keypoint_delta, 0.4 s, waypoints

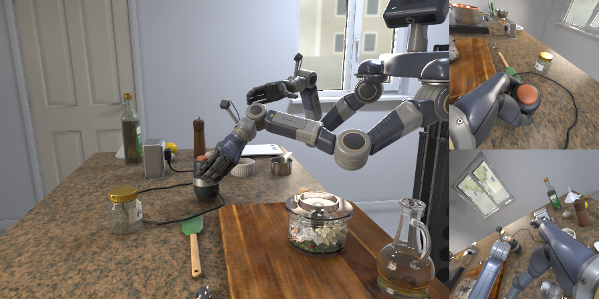R 162 129 1224, -22 34 -91, -97 1 24, 96, tips 15 -36 106, 21 130 107, 4 130 108, -12 131 105, -30 124 85. L -67 308 977, -71 71 6, 8 0 100, 67, tips 9 -8 124, 21 -92 128, 4 -89 125, -12 -90 122, -28 -92 108. Camera 403, -1 25 97, 100 2 0

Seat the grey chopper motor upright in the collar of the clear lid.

R501499500503500501502500499t500500500i500499500m500500500r500500500l500501500 L524410487505500496497499526t508457490i500511501m500515498r500500500l500500500
